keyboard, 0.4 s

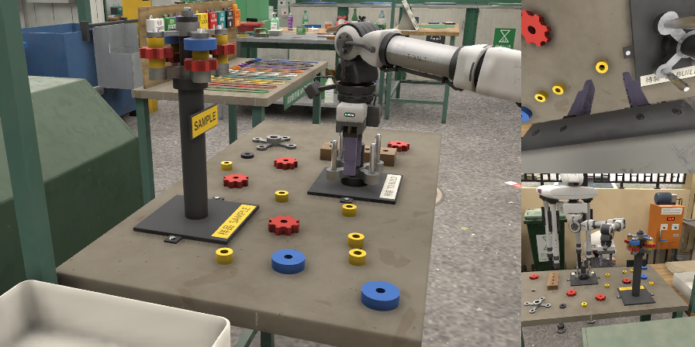R 170 318 972, 1 100 1, 32 -1 95, 47. Base. Camera 1265, 0 33 94, 100 0 0

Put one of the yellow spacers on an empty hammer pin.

> a2 f46 s10
